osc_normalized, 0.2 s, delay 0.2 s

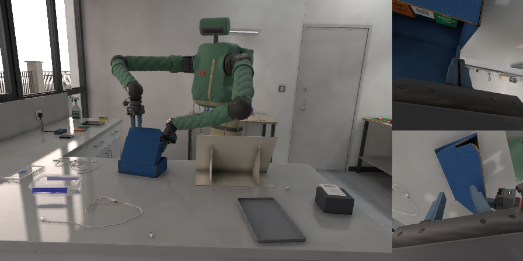R 779 -1 267, 2 6 -100, -94 -35 -4, 51. L 681 104 134, 75 36 -55, -44 90 -2, 2. Base. Camera 1651 1193 590, -74 -63 -23, -66 76 2

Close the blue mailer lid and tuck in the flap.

[-0.064, -0.031, -0.098, -0.001, 0.003, 0.015, 0.07, -0.005, -0.006, 0.003, 0.000, 0.000, 0.000, 1.00, 0.000, 0.000, 0.000]
